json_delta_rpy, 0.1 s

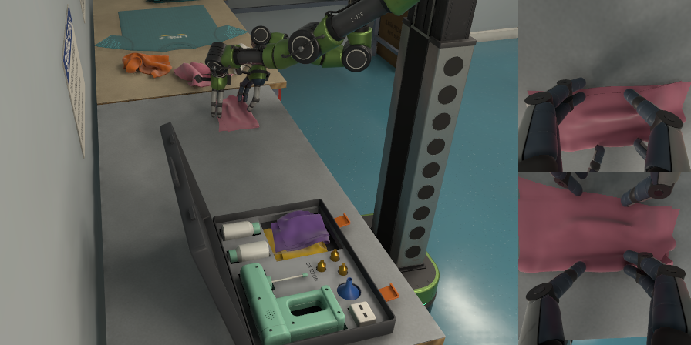R 434 -277 33, 35 -3 -94, 15 -98 9, 54, tips 0 -36 146, 12 35 147, -12 35 147. L 542 -269 23, 9 1 -100, -25 -97 -3, 55, tips 0 37 146, 12 -35 147, -12 -35 147. Base. Camera 757 1422 884, -18 -81 -56, -98 21 0

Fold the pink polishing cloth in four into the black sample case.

{"right": {"position": {"x": 0.7, "y": 0.6, "z": -3.4}}, "left": {"position": {"x": -0.2, "y": 0.1, "z": -1.7}}}
